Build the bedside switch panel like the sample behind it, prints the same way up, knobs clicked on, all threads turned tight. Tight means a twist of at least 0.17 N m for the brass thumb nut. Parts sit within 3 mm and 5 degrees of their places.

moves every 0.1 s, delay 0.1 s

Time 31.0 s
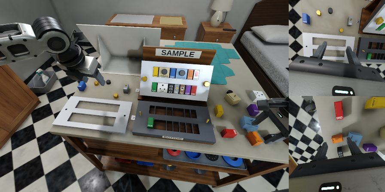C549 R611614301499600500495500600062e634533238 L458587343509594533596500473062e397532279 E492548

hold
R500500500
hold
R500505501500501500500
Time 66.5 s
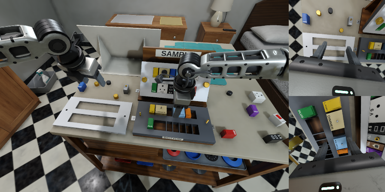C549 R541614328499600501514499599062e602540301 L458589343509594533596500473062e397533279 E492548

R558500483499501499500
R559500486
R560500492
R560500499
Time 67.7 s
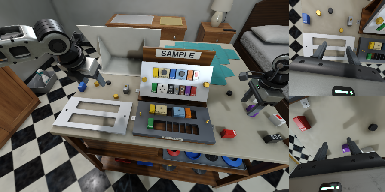C549 R616614331499600500518500598062e630536264 L458589343509594533596500473062e397533279 E492548

R539509513500500499500
R525509509
R511506503
R503502500
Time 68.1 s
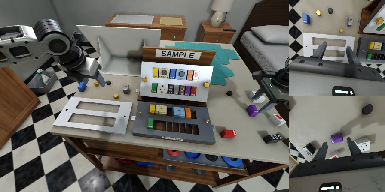C549 R631617335500600499518501598062e629537268 L458589343509594533596500473062e397533279 E492548

hold
hold
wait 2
R499500500
hold
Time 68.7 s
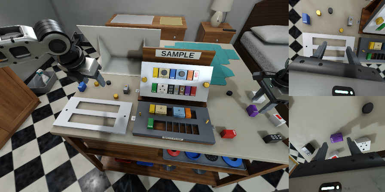C549 R631617335500600500518500598062e629537268 L458589343509594533596500473062e397533279 E492548

hold
hold
R500509500
R500518500501499500500
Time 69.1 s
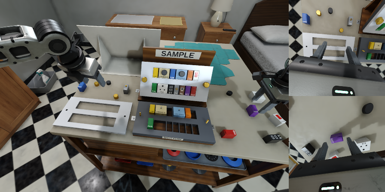C549 R630618335500600500518500598062e629537268 L458589343509594533596500473062e397533279 E492548

R499520500
R500516500
R500510500
hold
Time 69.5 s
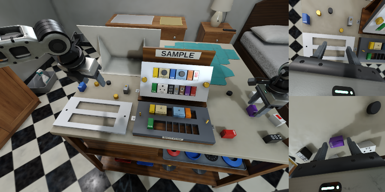C549 R630625335500600500517500599062e628539270 L458589343509594533596500473062e397533279 E492548

hold
hold
R500499500500500500460
R500499500500500500460
R500500500500500500460
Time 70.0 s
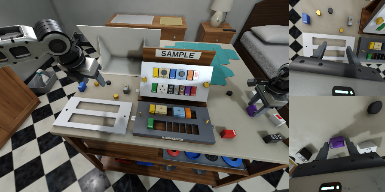C549 R630626335500600500517500599043e627539270 L458589343509594533596500473062e397533279 E492548

R500500500500500500490
R499493500500500500490
R498479500500500500490
R488467497
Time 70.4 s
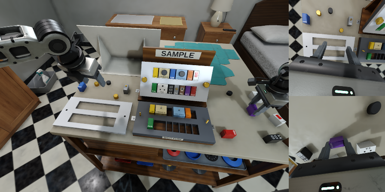C549 R630624335500600500517499599043e628539270 L458589343509594533596500473062e397533279 E492548

R473461492500499500500
R458467487
R447482484499499500500
R441495482
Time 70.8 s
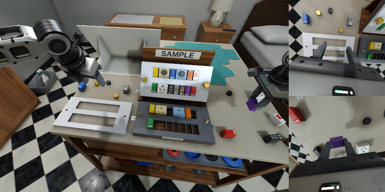C549 R617609332501600501516499599043e630536263 L458589343509594533596500473062e397533279 E492548

R439500481
R439501481500499501500
R438501481e495499517
R438500482
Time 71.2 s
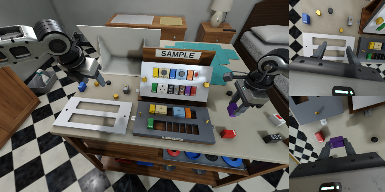C549 R591609324501600501514499599043e630536265 L458589343509594533596500473062e397533279 E492548

R439499482499499501500
R440501481
R440502481
R447505484500500500500e477502536
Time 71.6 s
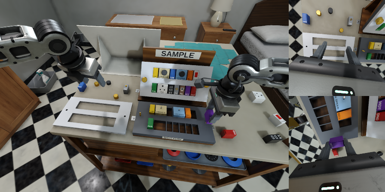C549 R565609316500600500513500599043e625536276 L458589343509594533596500473062e397533279 E492548

R461509488e478505529
R477510493e486506517
Re495503506
hold
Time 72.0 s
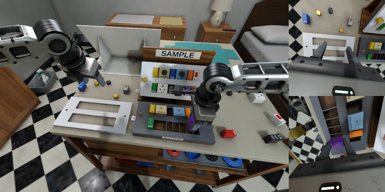C549 R551613312500600500513500599043e616539288 L458589343509594533596500473062e397533279 E492548

hold
R500500500
R500501500
R500504500
R500506501
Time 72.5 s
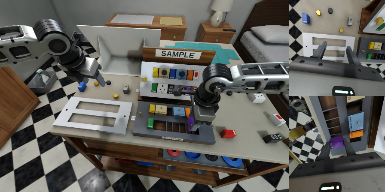C549 R551613312500600500513500599043e616539288 L458589343509594533596500473062e397533279 E492548

R500506501
R500505500
R500505499
R500506500
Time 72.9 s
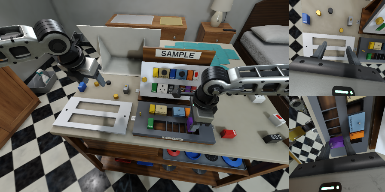C549 R551615312500600500513500599043e616540289 L458589343509594533596500473062e397533279 E492548

R500506500
R500506500
R500506500
R500506500
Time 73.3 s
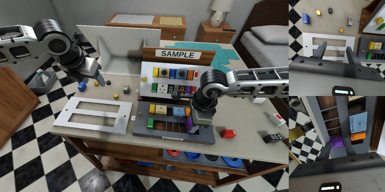C549 R551618312500600500513500599043e615541289 L458589343509594533596500473062e397533279 E492548

R500506500
R500506500
R500505500
R500505500
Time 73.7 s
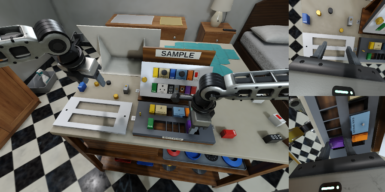C549 R551620312500600500513500599043e615542289 L458589343509594533596500473062e397533279 E492548

R500506500
R500506500
R500505500
hold
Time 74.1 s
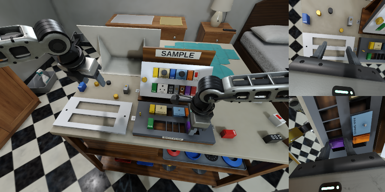C549 R551623312500600500513500599043e615543290 L458589343509594533596500473062e397533279 E492548

hold
R500501500500500500519
hold
hold
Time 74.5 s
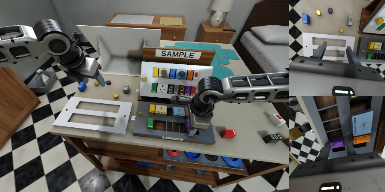C549 R551623312500600500513500599060e614543290 L458589343509594533596500473062e397533279 E492548

hold
R501498501
R505488501
R512477502
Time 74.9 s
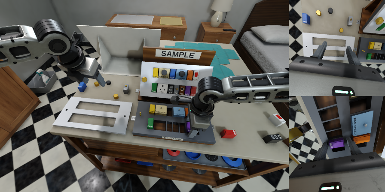C549 R551623312500600500513500599062e615543290 L458589343509594533596500473062e397533279 E492548

R530477503500498500500
R548483506500495500500
R558491507500494500500
R561497507500494500500
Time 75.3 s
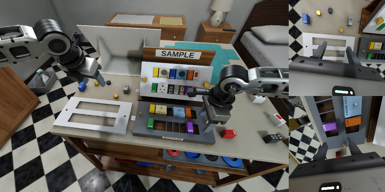C549 R566614314500600500509500600062e623538279 L458589343509594533596500473062e397533279 E492548

R562500507499493500500
R562500507499493500500
R561500508500493500500
R561500507500493499500
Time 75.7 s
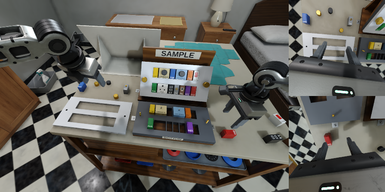C549 R592614317499600499500501600062e631536262 L458589343509594533596500473062e397533279 E492548

R562500507500493499500
R562500508500494500500
R561500508500494500500
R561500507500493499500
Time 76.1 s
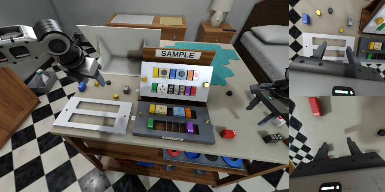C549 R618614320499600499491501600062e633535254 L458589343509594533596500473062e397533279 E492548

R561501507501493499500
R560503507501493500500
R548507506500495500500
R533511505500496499500
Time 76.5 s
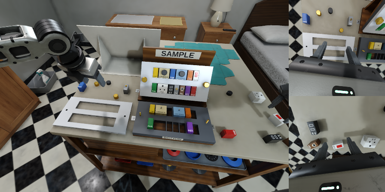C549 R644614322499600500481500598062e633535255 L458589343509594533596500473062e397533279 E492548

R516509502
hold
R501500500
hold
hold
